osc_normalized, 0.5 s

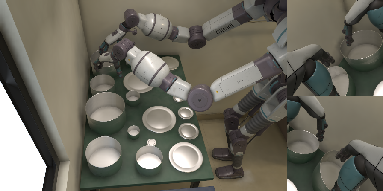R 878 -196 151, 1 3 -100, 97 25 2, 119, tips 21 -14 152, 30 130 154, 6 130 155. L 890 -34 153, 0 -4 -100, -90 43 -2, 119, tips 21 14 152, 30 -130 154, 6 -130 154. Base. Camera 677 1090 1141, 1 -69 -72, -100 -2 0

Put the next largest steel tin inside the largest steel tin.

[0.000, 0.000, 0.000, 0.000, 0.000, 0.000, -1.00, 0.000, 0.000, 0.000, 0.000, 0.000, 0.000, 0.000, 0.000, 0.000, 0.000, 0.000, 0.000, 0.000, 0.000, 0.000, -1.00, 0.000, 0.000, 0.000, 0.000, 0.000, 0.000, 0.000, 0.000, 0.000, 0.108, 0.429, -0.197]
